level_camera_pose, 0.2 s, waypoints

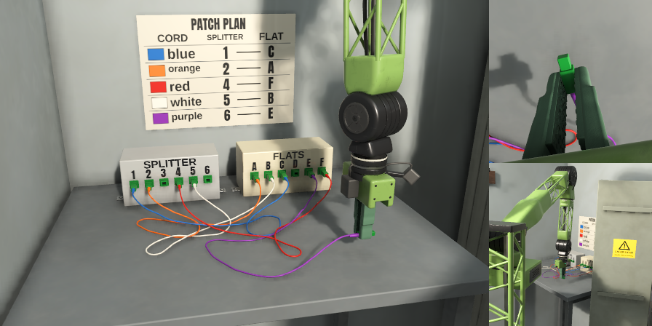R 223 407 747, 0 100 0, 23 0 -97, 11. Base. Camera 444, 0 32 95, 100 1 0
R556602437500600500523500403011 B500500500

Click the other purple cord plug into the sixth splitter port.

R548598441500600500539500408000
